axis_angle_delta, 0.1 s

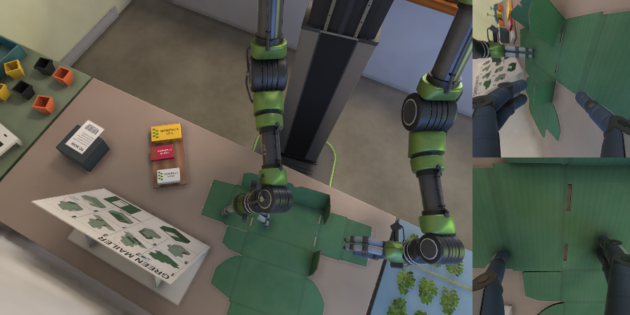R 524 -128 877, 0 0 -100, -9 100 0, 126, tips 0 -74 146, 12 73 147, -12 74 146. L 537 207 942, 6 -84 -54, -3 54 -84, 69, tips 0 44 145, 12 -42 147, -12 -42 147. Base. Camera 820 -75 1936, -42 -13 -90, -30 95 1

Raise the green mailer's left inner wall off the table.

right position: -0.3 -0.1 -0.9; rotation: 0.32 0.91 0.28 0.3; thumb: 0.0 0.0 -0.1; index: 0.0 0.1 0.0; middle: 0.0 0.0 0.0
left position: -2.9 4.9 -1.8; rotation: 0.65 0.14 -0.75 3.3; gripper: 7.0; thumb: 0.0 0.0 0.0; index: 0.0 0.0 0.0; middle: 0.0 0.0 0.0
